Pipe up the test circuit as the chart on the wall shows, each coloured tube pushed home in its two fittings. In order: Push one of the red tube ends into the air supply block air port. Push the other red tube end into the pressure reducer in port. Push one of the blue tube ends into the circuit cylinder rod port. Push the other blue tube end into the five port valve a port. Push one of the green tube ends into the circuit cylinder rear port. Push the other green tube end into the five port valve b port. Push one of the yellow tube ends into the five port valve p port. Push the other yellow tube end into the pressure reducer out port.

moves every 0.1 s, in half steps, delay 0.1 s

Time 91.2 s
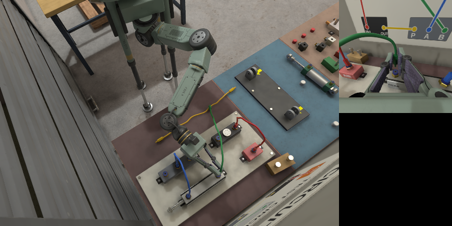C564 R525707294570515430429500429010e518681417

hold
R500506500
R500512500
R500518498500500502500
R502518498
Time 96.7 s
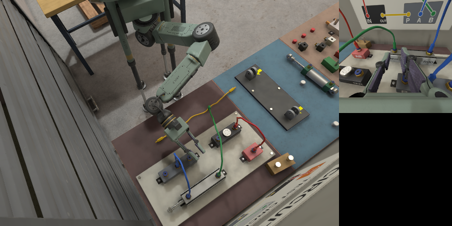C564 R504710314564533431425507434026e523679425

R440494575535510511500e517522512
R456496578537508512500
R486502581537508512500
R512506586537508512500
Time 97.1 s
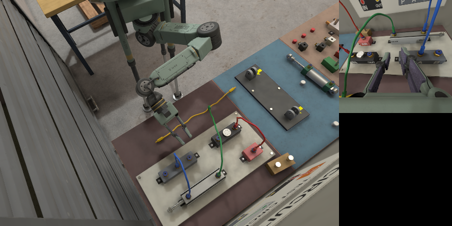C564 R495709328557552437421516441026e526681427

R533510590535510511500
R545512591535510511500
R551514591537508512500
R551514591537508512500e524502579
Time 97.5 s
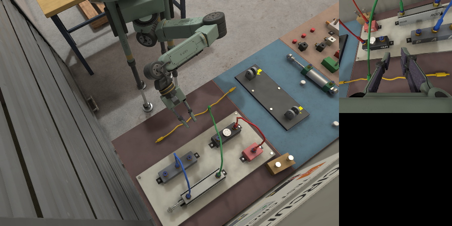C564 R502711347549570448415523452026e533681442

R550518587537508512500e521502576
R552522581537508512500
R552530565533508511500
R551536553531508511500
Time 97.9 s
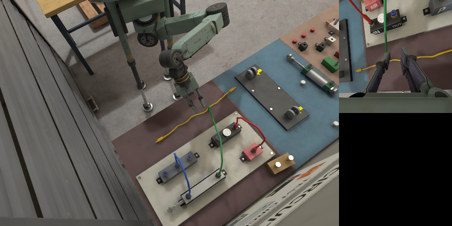C564 R514716366539586467410527465026e538683460

R542538538525506509500
R532532523520504506500
R517518510510502503500
hold
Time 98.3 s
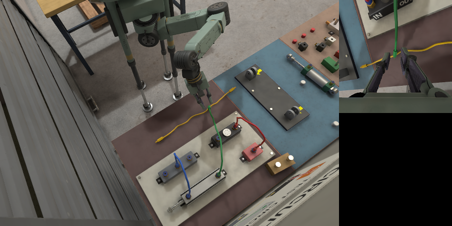C564 R521722371533592478408527473026e540687464

R502500500
hold
hold
R500504500496504498500
R500508502493506493500
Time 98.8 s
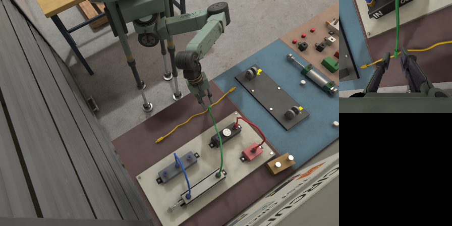C564 R522722371533592478408527473026e540687464

R502514502489510491500
R502520500485514488500
R507526495485512490500
R509530491489510493500
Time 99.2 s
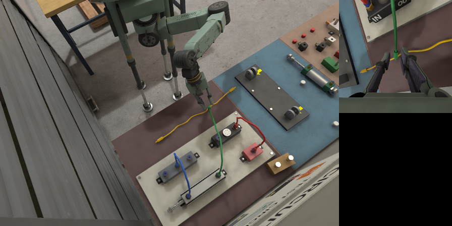C564 R522726371538586466408532478026e541691470

R511528487
R509522489
R507512493
hold
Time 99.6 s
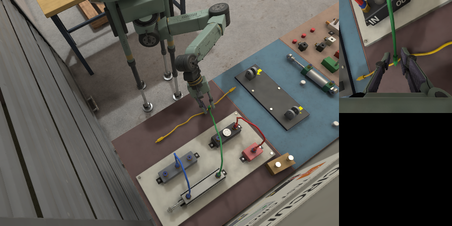C564 R524731369538585463408533479026e542694471

hold
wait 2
R500500500500500500473
hold
hold
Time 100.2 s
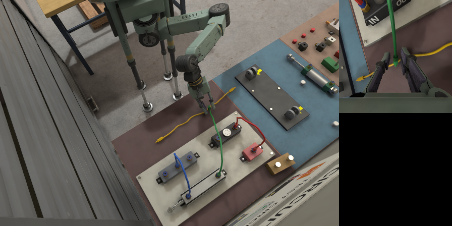C564 R524731369538585463408533479025e542694471

hold
hold
hold
hold
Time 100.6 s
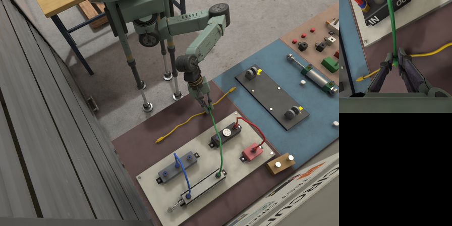C564 R524731369538585463408533479011e542694471

hold
hold
hold
hold
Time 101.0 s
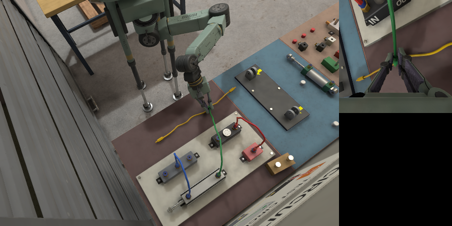C564 R524731369538585463408533479010e542694471

hold
R494480495496500500500
R489458489490500499500
R480440476484498500500
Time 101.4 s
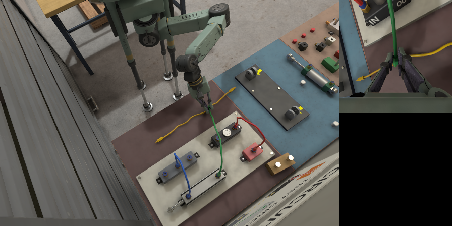C564 R523728368538584462408532479010e542693470

R470430461480498502500
R453436443474498501500
R441450430472498501500
R433470421472498501500
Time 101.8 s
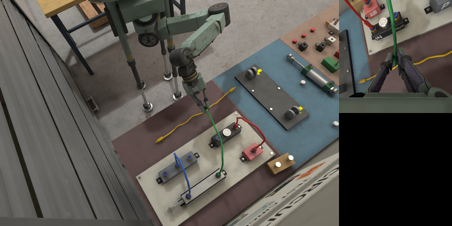C564 R517716361538579451408528473010e540689465

R428482415472498501500
R428488415472498501500e482502416
R428488417472498501500
R428490415472500501500
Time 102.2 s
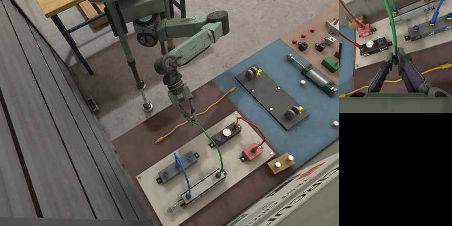C564 R501711341539566436408520466010e536688444

R428488415472500501500
R428488415472498501500
R428488415474498501500
R426490414474498501500
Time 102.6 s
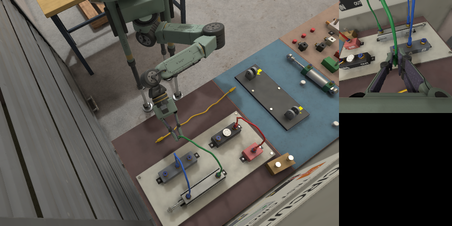C564 R488709326539555426409513462010e530688431

R432490415472498501500
R450496413472498501500
R472502413476500502500
R497508429482500500500
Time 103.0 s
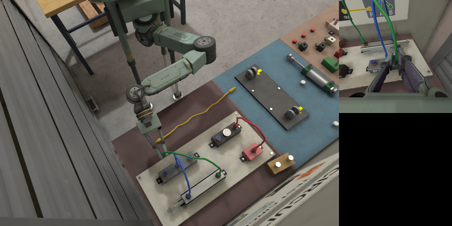C564 R474707307540540418409505458010e520690414

R511508449486500501500
R513508473
hold
hold
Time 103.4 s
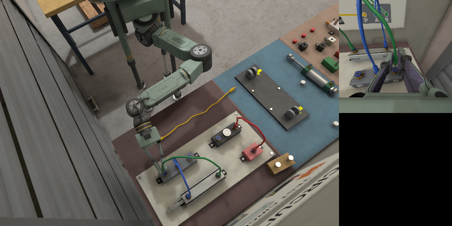C564 R474708296540532414409500458010e516694409

hold
hold
R500506498
R502512498
R502518498
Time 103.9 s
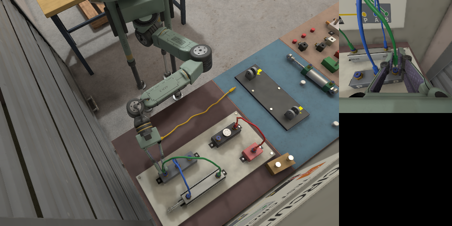C564 R475709296540532414409500458010e517695409

R502520500498500502500
R500516500
R500514500
R500510500
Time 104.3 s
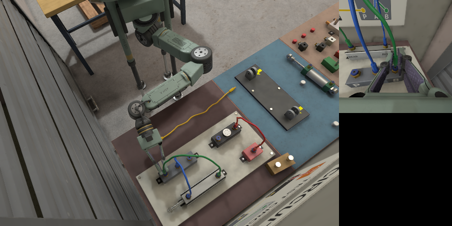C564 R475712296540531414409499458010e517697409

R500510500
R500510500
R500512500
R500512500
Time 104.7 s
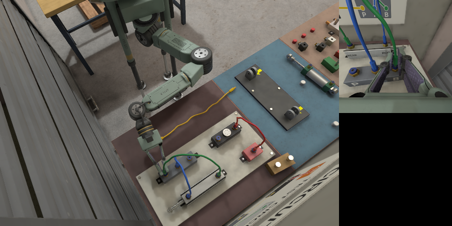C564 R475715296540531414409499458010e517699409

R500512500
hold
R500508500
hold
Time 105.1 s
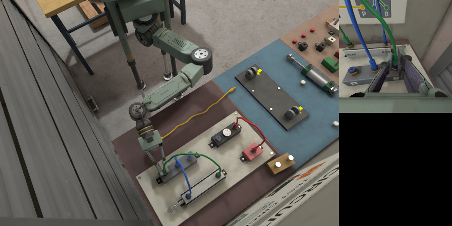C564 R475715296540531414409498458010e517699409

hold
R500512498e498494500
R500518498504500500500e500500500
R500522498e498502498
R500526498506500503500e500510498
R500530496508500503500e502508500
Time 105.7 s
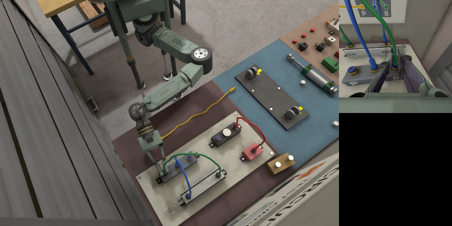C564 R475716296540530414409499458010e517699409

R500534496
R500528496508500503500
hold
hold
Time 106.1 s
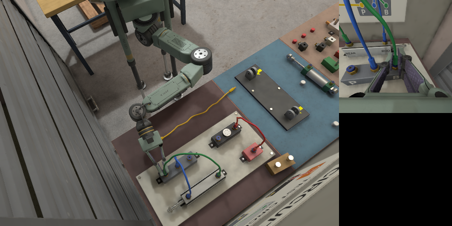C564 R475717296540531414409498458010e517699409

R500520498506500501500
R500512498504500500500
R500504498
R500500498502500500500
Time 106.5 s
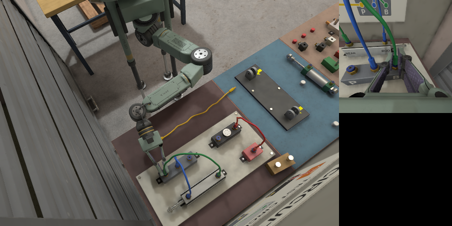C564 R475717296540532414409499458010e517699409

R498496500
R498494500
hold
hold
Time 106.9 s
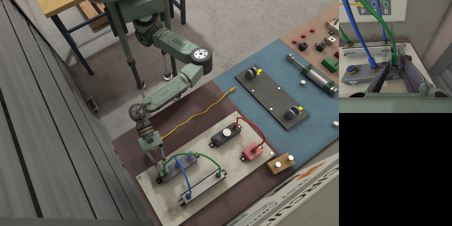C564 R475717296540532414410499457010e517699409

R500500500
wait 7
R500500500500500500516
hold
hold
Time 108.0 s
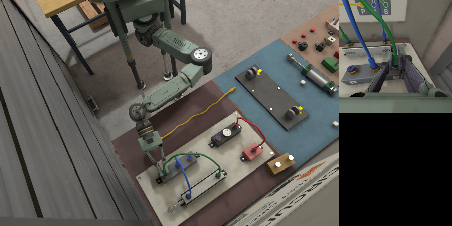C564 R475717296540532414410499457016e517699409

hold
hold
hold
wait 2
R497494508502496504500
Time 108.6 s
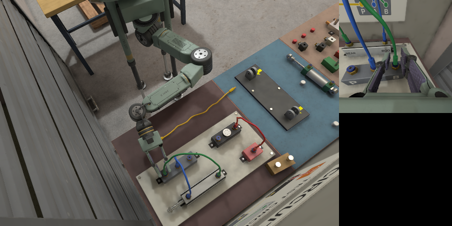C564 R475717296540532414410499457026e517699409

R492490515503490510500
R488486521504484517500
R487486527506480521500
R487486531508476525500
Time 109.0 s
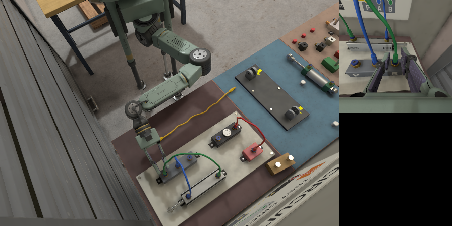C564 R473715299544538418414492450026e516698408

R487486535507474527500
R489488535507474529500e481488486
R489490535509474529500e481466492
R493492533509474527500e481468492
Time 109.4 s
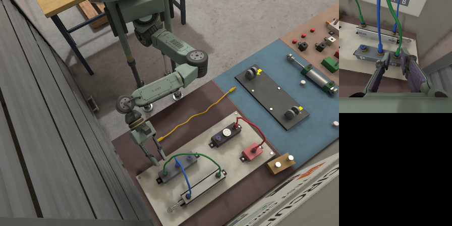C564 R470712307549553431429478433026e511695404

R493492531509474527500e484474494
R495498532509474527500e488474499
R497498532509472527500e490466503
R499500530507474527500e493470505
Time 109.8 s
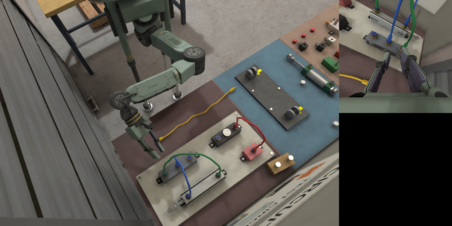C564 R469711313549565442446471421026e508690403

R501502528507474529500e497472508
R503506528509474529500e501472512
R505504529509474527500e501488506
R503506528509474527500e505496507
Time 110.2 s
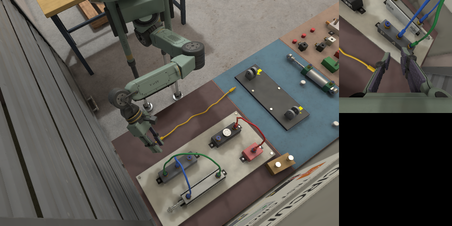C564 R469712319544578456468467411026e508684405

R503510526509474529500e507490511
R504508524509474529500e509494511
R504510524509474527500e511502509
R504512524509474527500e513496513
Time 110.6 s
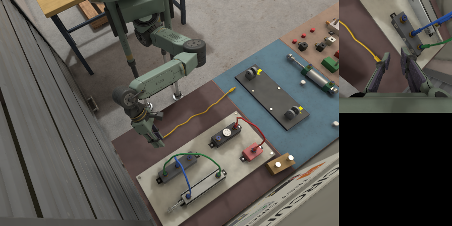C564 R470714326533589470495470405026e510683407

R504512524509474527500e515496515
R502512522507474527500e517508512
R502516520507474529500e519516510
R502518518509474529500e519504516
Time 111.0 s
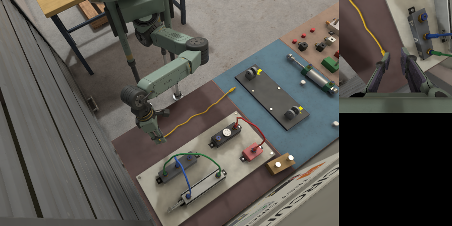C564 R470716330521595479516475404026e512683410

R504516518509474529500e518500518
R502516518509474527500
R500520516509476527500
R501522514507476527500e521514516
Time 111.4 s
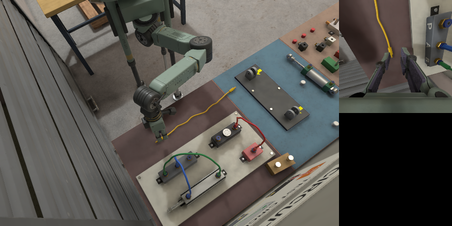C564 R471720334502599488540489409026e517687413

R501518512508478525500e520502522
R501514510506482519500e516504518
R499512506505486515500
R500508502
